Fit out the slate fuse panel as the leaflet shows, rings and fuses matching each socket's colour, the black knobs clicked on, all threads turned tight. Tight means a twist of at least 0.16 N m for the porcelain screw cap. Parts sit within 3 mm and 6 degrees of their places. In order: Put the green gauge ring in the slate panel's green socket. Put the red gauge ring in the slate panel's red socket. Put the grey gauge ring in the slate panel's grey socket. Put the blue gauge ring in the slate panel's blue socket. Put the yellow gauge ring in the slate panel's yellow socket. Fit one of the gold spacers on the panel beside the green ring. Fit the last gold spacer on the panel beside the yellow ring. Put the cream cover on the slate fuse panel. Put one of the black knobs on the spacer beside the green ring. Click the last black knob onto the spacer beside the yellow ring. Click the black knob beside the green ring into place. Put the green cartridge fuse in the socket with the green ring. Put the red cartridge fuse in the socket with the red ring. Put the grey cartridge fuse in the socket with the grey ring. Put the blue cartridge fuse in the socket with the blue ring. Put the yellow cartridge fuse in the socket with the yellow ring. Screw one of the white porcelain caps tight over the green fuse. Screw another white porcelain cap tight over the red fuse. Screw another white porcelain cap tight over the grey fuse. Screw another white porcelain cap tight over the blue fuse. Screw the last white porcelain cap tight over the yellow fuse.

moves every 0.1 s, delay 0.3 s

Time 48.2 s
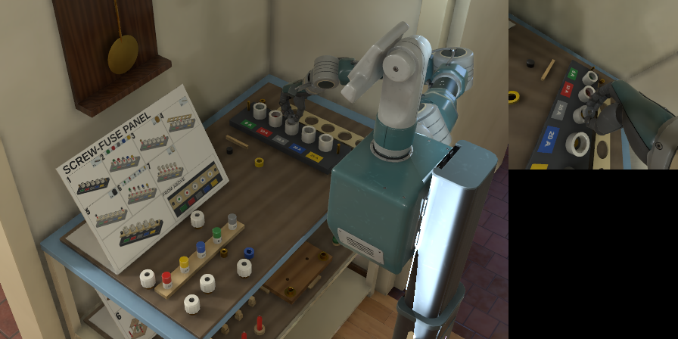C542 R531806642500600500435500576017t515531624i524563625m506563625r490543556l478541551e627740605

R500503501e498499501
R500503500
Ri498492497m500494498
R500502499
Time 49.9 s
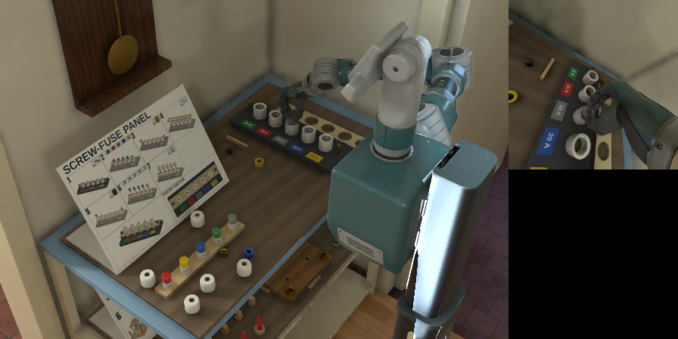C542 R530807643500600500435500576017t514530624i524563625m506562625r490543556l478541551e627740605

hold
hold
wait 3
R500500499
R500497499
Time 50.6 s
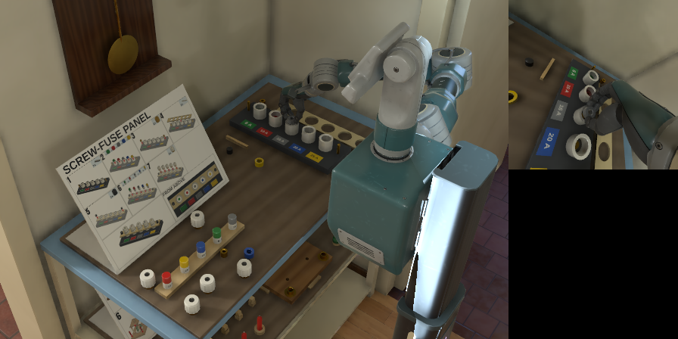C542 R530807643499600500435500576017t515530624i524562625m506562625r490543556l478541551e627740605

R500497498
R501497496
R501499496
R501501496
R501503498
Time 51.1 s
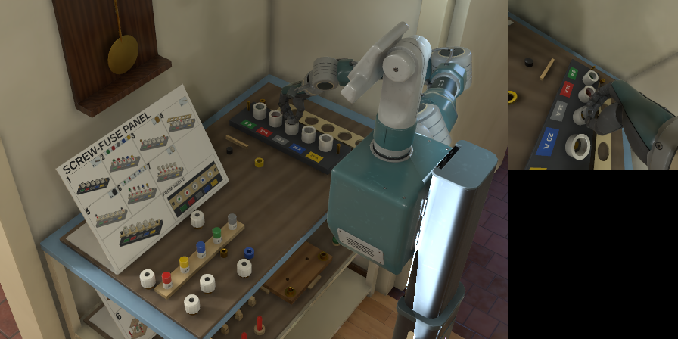C542 R530806642500600500435500576017t514530624i524563625m506562625r490543556l478541551e627740605

R500504498
hold
hold
hold
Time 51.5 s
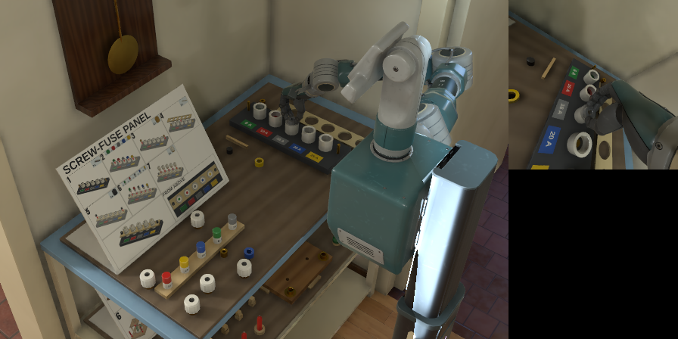C542 R531807642500600500435500576017t514530624i524563625m506562625r490543556l478541551e627740605

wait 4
Rt501508498i499496499m500497499
Rt500501500i500499500m500499500
Rt500499500i500501500m500501500
Rt500499500i500502500m500502500
Rt500498500i500502500m500503500
